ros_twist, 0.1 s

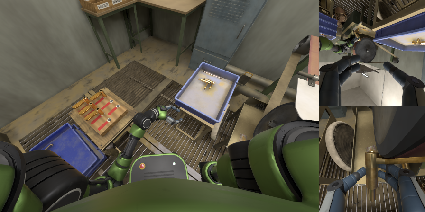R 202 -652 497, 49 -46 -74, -65 -76 3, 20, tips 0 -19 144, 12 19 147, -12 17 146. L 391 -146 693, -5 -93 -35, 100 -5 -3, 52, tips 0 35 146, 12 -34 146, -12 -34 147. Base. Head -4 58. Camera 100 -7 1284, 53 -4 -85, -7 -100 0

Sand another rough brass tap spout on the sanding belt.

right_twist: {linear: {x: -0.005, y: 0.011, z: 0.015}, angular: {x: 0.00, y: 0.00, z: 0.00}}
right_gripper: {position: 0.005}
right_thumb: {thumb_x: 0.000, thumb_y: 0.000, thumb_z: 0.000}
right_index: {index_x: 0.000, index_y: 0.000, index_z: 0.000}
right_middle: {middle_x: 0.000, middle_y: 0.000, middle_z: 0.000}
left_twist: {linear: {x: 0.000, y: 0.000, z: 0.000}, angular: {x: 0.00, y: 0.00, z: 0.00}}
left_gripper: {position: 0.052}
left_thumb: {thumb_x: 0.000, thumb_y: 0.000, thumb_z: 0.000}
left_index: {index_x: 0.000, index_y: 0.000, index_z: 0.000}
left_middle: {middle_x: 0.000, middle_y: 0.000, middle_z: 0.000}
cmd_vel: {linear: {x: 0.000, y: 0.000}, angular: {z: 0.00}}
head: {pan: 0.00, tilt: 0.00}
